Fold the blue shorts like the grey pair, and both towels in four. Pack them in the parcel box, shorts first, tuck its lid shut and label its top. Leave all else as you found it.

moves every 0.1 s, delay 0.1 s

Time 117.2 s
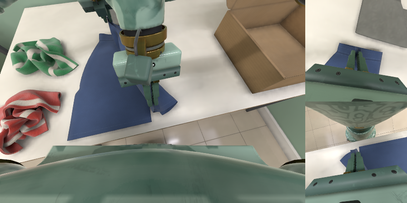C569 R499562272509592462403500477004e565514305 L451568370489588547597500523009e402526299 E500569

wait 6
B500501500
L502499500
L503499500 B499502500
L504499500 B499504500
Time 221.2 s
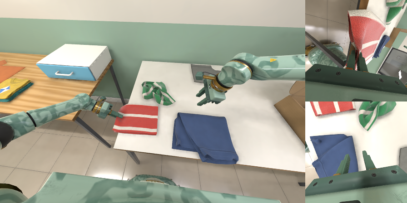C552 R555598329482596522509480597039e616518273 L451638329579561492561421494008e380572275 E506551

L505480499501500507500
L506481499501500507500
L507482499501500507500
L508483499501500508500e498485508
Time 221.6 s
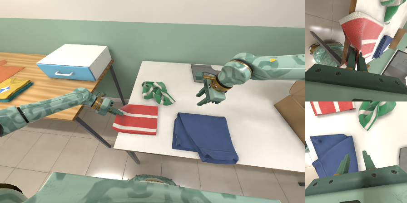C552 R555598329482596522509480597039e616518273 L453630329572569493569428493007e378567276 E506551

L509484499501501510500
L511485499500501511500
L513486498501500512500
L514486498501500512500
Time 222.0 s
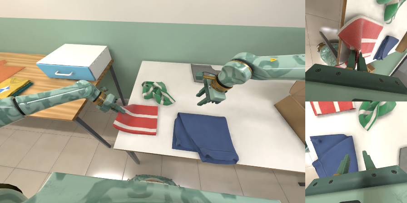C552 R555598329482596522509480598039e616518273 L457623329561579494579439492007e378561279 E506551

L515486498501501512500
L516487498501501512500
L516489498501500512500
L517491498501500512500
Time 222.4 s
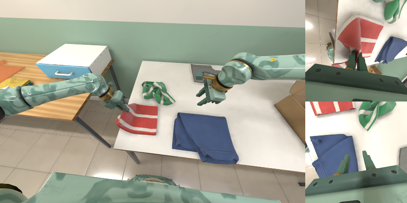C552 R555598329482596522509480597039e616518273 L463618328547588495587452491007e382557286 E506551

L517493498502500512500
L516496498502500512500
L516499498501500513500
L515500498501500513500
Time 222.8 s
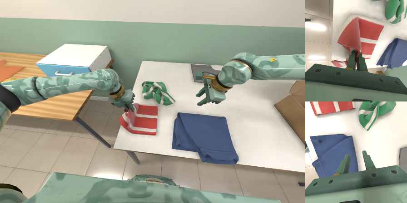C552 R555598329482596522509480597039e616518273 L472615327529596497595471490007e390554295 E506551

L515500498502500513500
L515500498502500514500
L515501498502500514500
L515503498501500513500
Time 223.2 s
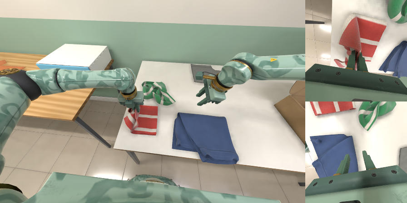C552 R555598329482596522509480597039e616518273 L478616327512599499599488490007e404550305 E506551

L515504498501500513500
L516504499502500513500
L516506498502501513500
L515507498502501513500
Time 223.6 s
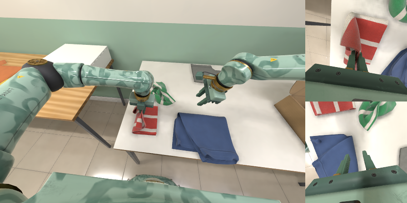C552 R555598329482596522509480597039e616518273 L485618326490599501599510490007e420547311 E506551

L509504498501500508500
hold
hold
hold
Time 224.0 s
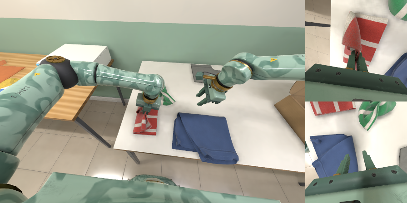C552 R555598329482596522509480597039e616518273 L489620326480598502598520490007e431546313 E506551

hold
L501501500
hold
hold
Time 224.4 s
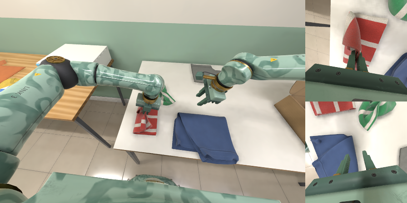C552 R555598329482596522509480597039e616518273 L489620326481598502598520490007e431546313 E506551

hold
hold
hold
hold
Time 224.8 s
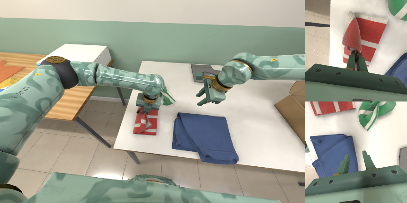C552 R555598329482596522509480597039e616518273 L489620326481598502598520490007e431546313 E506551

hold
L507504499500500505500
L514509498501500510500
L517510498502500512500
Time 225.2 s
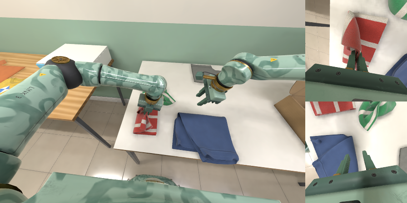C552 R555598329482596522509480597039e616518273 L491621325476597502597524490007e434546313 E506551

L516509498502500511500
L512509498501500511500
L510509499501500511500
L509508499502500510500
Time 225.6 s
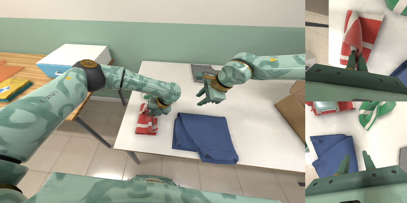C552 R555598329482596522509480597039e616518273 L497626325460591504591541491007e452548312 E506551

L508507499502500510500
L507508499501500510500
L506508499501500510500
L505507499502501509500
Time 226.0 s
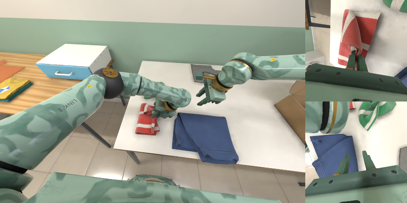C552 R555598329482596522509480597039e616518273 L500630324446584505584554492007e465551308 E506551

L504506500502501509500e522516485
L503506500502500510500e520521482
L502505499501500509500e519520483
L501503499501500506500e511512489
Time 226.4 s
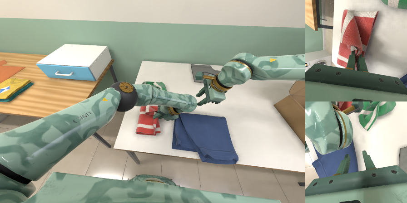C552 R555598329482596522509480597039e616518273 L502633325434575506575566493007e476559301 E506551

hold
hold
L500500500500501500500
L500500500
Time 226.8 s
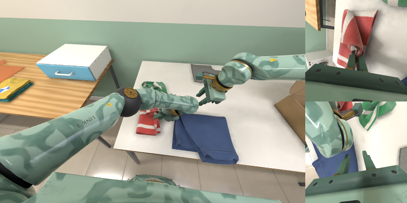C552 R555598329482596522509480597039e616518273 L502633324432573507573568493007e479561298 E506551

hold
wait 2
L499499499
hold
L499499500
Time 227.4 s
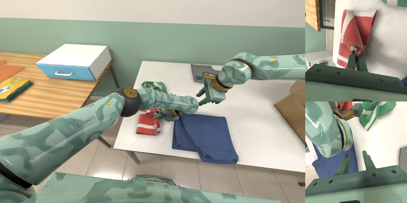C552 R555598329482596522509480597039e616518273 L502634324432573507573568493007e478561298 E506551

hold
hold
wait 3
L500500499500500499506
L501499499500500498500
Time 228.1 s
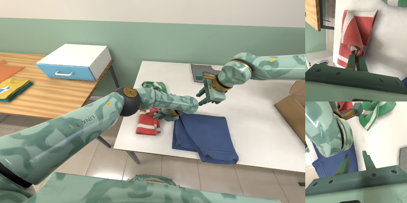C552 R555598329482596522509480597039e616518273 L502633324432573507573568493007e478561299 E506551

L501499500500500498507
hold
L501499499500500498503
L504498499499500494500
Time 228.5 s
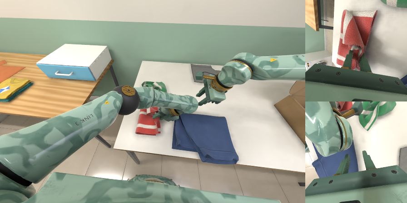C552 R555598329482596522509480597039e616518273 L502633324434575507575566492024e477561299 E506551

L507498499499500491503
L510496499499500489500
L512495498499500488504
L512493498499500488500
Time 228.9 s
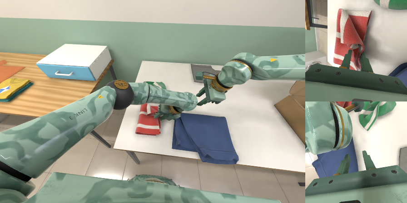C552 R555598329482596522509480597039e616518273 L505632324444582506582557492027e472558303 E506551

L509492499499500488500
L504490500501500488500
L501488502503501488503
L498485504504501488500
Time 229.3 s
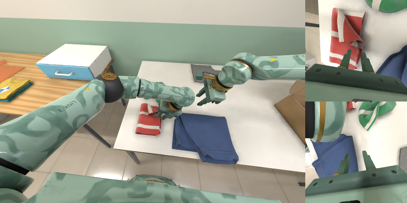C552 R555598329482596522509480597039e616518273 L509628324462592507592539491034e464555307 E506551

L495482505505501488500
L493478507505501487500
L490475508505502488504
L487472510505502488500
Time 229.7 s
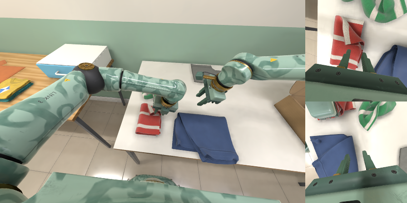C552 R555598329482596522509480597039e616518273 L507620327480597515597521492038e450550312 E506551

L485471510505501488500
L483468511505501488500
L482469511504501489500
L488480508502501493500
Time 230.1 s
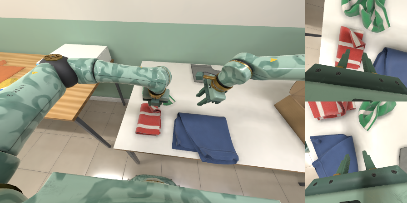C552 R555598329482596522509480597039e616518273 L500606332499597524599504490038e432545313 E506551

L496493502501500498503
hold
hold
L499500500
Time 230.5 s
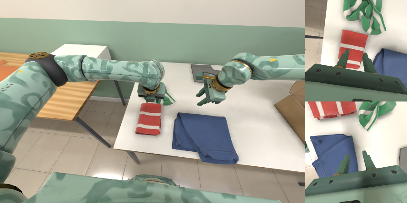C552 R555598329482596522509480598039e616518273 L498603333503597525600500490041e425543312 E506551

L499500500
hold
hold
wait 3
R500499499e501501499 Le499504501
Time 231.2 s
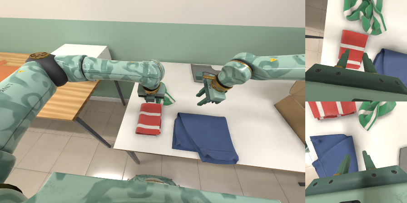C552 R555598329482596522509480597039e616518273 L498603333502597525600500490041e425543313 E506551

Re502503499 L500499500e499505502
R500499500e502505499 L500499500e499504503
R500498500e502506499 Le499503504
Re503508499 Le499504505
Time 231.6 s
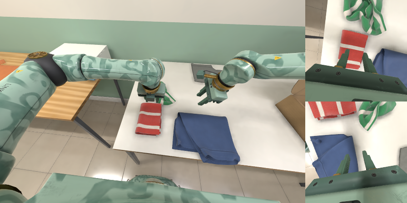C552 R555596328482596522509480597039e616518272 L498601333502597525600500490041e425543313 E506551

Re503510499 L499498499e499504506
Re503510499 Le499504506
R500499500e503511499 Le500505506
R499498500e503512499 Le500505506
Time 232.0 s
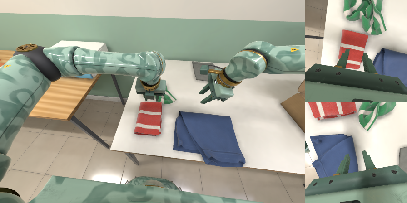C552 R555588325482596522509480597039e618514268 L498593329503597525600500490041e424537312 E506551

Re503513499 Le500505507
Re503513499 Le501505507
Re504514499 L500500500e501505507
Re503515500 Le501505506
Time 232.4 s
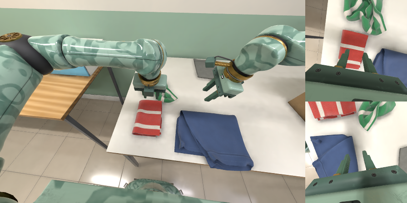C552 R554578321482596522509479597039e619510263 L497584325503597525600500490041e424530310 E506551

Re503514500 Le501505506
Re502514500 Le501505506
Re502514501 L500500500e501505506
R500500500e502513501 Le501505505
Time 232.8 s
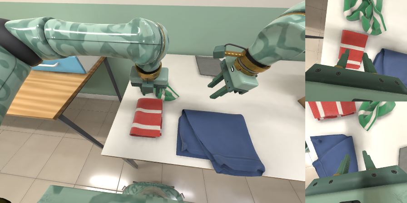C552 R554569316482596522509479597039e620507258 L497574320503597525600500490041e423523308 E506551

Re502511501 Le501504504
R499500500e501509501 L500500499e501503503
R499501500e501507501 Le501503502
Re501506501 L500501500e501503502
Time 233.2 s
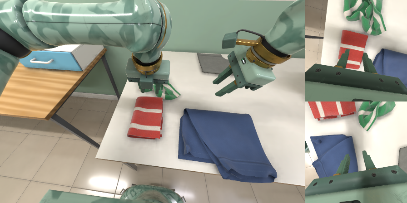C552 R553561312482596522509479597039e620504255 L497566316503597525599500490041e423517306 E506551

hold
hold
hold
hold
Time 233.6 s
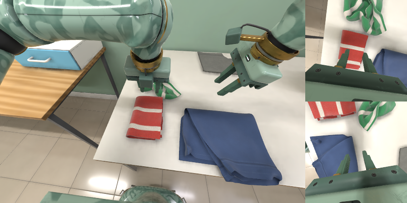C552 R553559311482596522509480597039e620503254 L496564315503597525599500490041e423515305 E506551

hold
R497502509499500501500 L498498519500500500503
R493503518 L497495537500500500505
R491503522498500501500 L497495544500500500500
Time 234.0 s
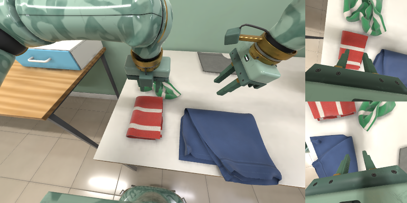C552 R552559312482596521509480598039e619504255 L496564318503597525599500490044e423516306 E506551

R491502521498500501500 L497495544501500500503e503513504
R491502520499500501500 L497494544502500500500
R491503520499501501500 L497495544502500500503
R491502521498501501500 L497494544
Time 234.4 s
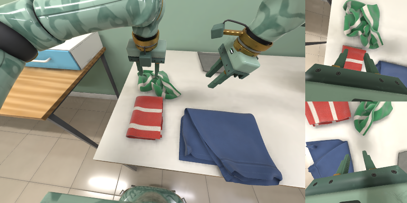C552 R548560321480596518509483598039e613503263 L495561337502597525600500490049e424520307 E506551

R492502520498500501500 L497494544502500500503
R492502520499500501500 L497494544
R492502521499500502500 L497495544502500500500
R491502521 L497494544
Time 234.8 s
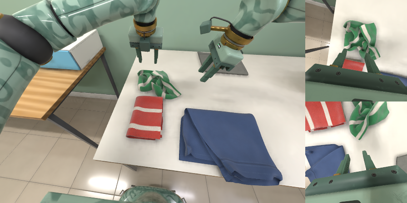C552 R545561331479597515510487599039e607504270 L493559356502596526600500490055e431523308 E506551

R491502520499500501500 L498493544503500499505
R492502518499500501500 L498493540
R493502516499500501500 L498494536
R495501512 L498495527
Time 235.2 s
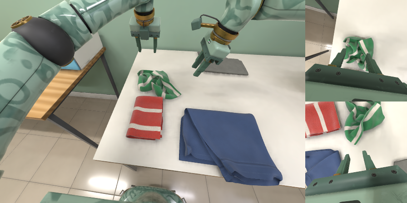C552 R541563340477596513510489599039e600506277 L492557375503596527600500490060e444524308 E506551

R498500506 L499497513
hold
hold
hold
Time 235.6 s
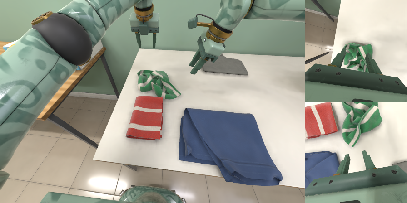C552 R539563343476596512510490599039e598507280 L492556382503596528599500490060e454522306 E506551

L500500500
hold
hold
R501499499
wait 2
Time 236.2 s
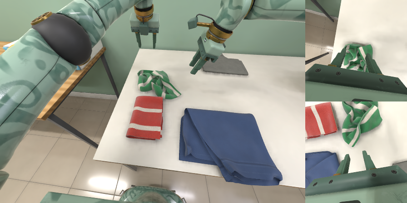C552 R540563343476596512510490599039e598507279 L492556382503596528600500490060e454522306 E506551

hold
R500505500495504503500 L498498496500506501500
R500510500491508506500 L496496492500512501497
R499512500490510506500 L494496492499514501500
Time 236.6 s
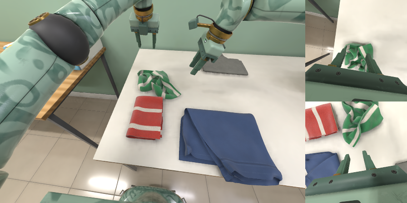C552 R540565343474596508514495599039e598508280 L491556381504596529599501484058e452522307 E506551

R499511500490510506497 L494495491498515501500
R500511500490510506500 L495495490498515500500
R500511500490510506500 L494496491499514501496
R500511500490509507500 L494496491499514501500
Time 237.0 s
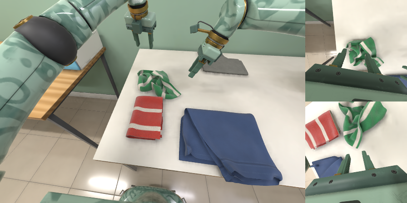C552 R540570344465594498529513595036e597513283 L489554377509596526593501462053e444523308 E506551

R500511500490509507500 L495496491499514501500
R500511500490509506500 L495496491498514501500
R499510500490509506497 L494495491498514501497
R499510500490510506500 L494495491499514500500
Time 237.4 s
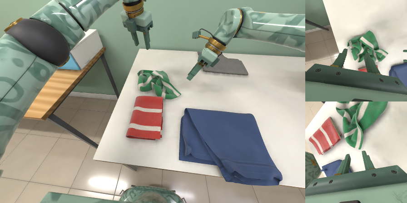C552 R540575344455589489539530587035e597519285 L486552374512597522582502443050e438524308 E506551

R499510500491510506500 L495495490499514500500
R500511500491509506500 L494496491499514501500
R500511501490509506500 L495496491499514501496
R499510501490510507500 L494496491498514501500
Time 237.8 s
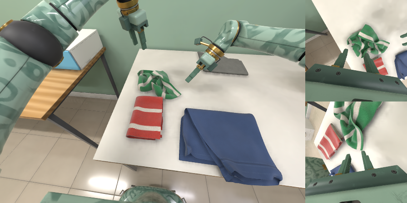C552 R539579344447583484547544576033e596525286 L484551371516597518570502429050e434525308 E506551

R499510501490510507497 L494496491498514501500
R500510501490510506500 L495495490499514501500
R500510501490509506500 L494495490499514501496
R500510501490509506500 L494495491499514501500
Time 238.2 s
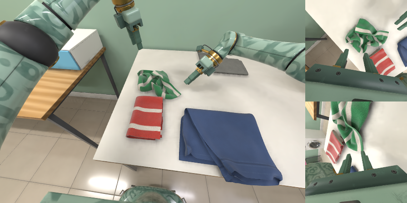C552 R539584345435573480552562558030e596532287 L482549366518598512551502414042e431525308 E506551

R499510501491510506500 L494496491499514501500
R499510502491510506500 L494496491499514501500
R500509501491509506500 L494496491499513501500
R500505500494505504500 L497497494499508501500
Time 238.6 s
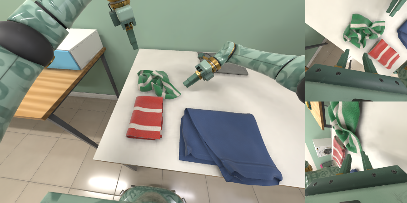C552 R539589346426564480553575541030e595538288 L479547363519598508531501405042e428525308 E506551

R500501500
L500499499
hold
hold
hold
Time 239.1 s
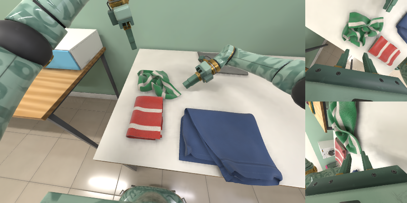C552 R539590347424561479552577537030e595541288 L478547362518598506527501404042e428525308 E506551

R495500498502500494500e501489500
R491502496504500488500
R490502495504499485500
R490502496504499485503
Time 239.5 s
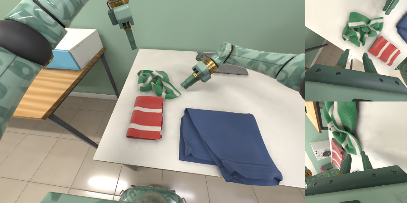C552 R536591345431570481560569539030e595537288 L478547362518598506527501404042e428525308 E506551

R491503497504499485500
R492502497504499485500
R493502497504499485500
R493502497504499485500
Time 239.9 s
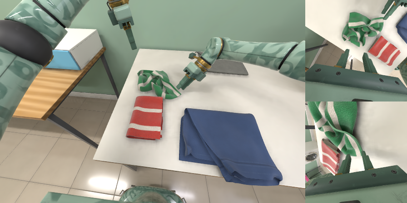C552 R532592344449585485574552544033e592529289 L478547362518598506527501404042e428525308 E506551

R495503497504499486500
R496503498504499486504
R498502499504499485500
R498502499504499485504
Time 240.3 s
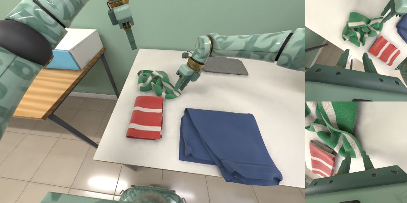C552 R530594343469595490582532547037e587523290 L478547362518598506527501404042e428525308 E506551

R500502499504499485500
R501503499504499486500
R501503499502500491500
R500503499
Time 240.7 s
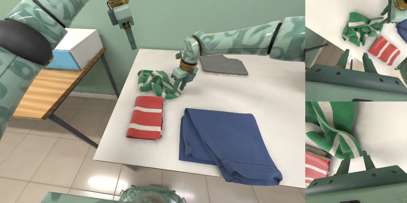C552 R530596343490599495586511550038e579517292 L478547362518598506527501404042e428525308 E506551

R500504500501500499500
R500506500
R500507499
R500507499
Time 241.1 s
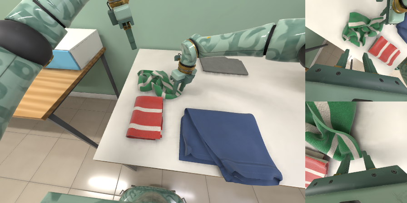C552 R530598343492600495586509549038e578518292 L478547362518598506527501404042e428525308 E506551

R500508499500500499500
R500507499
R500504500
hold
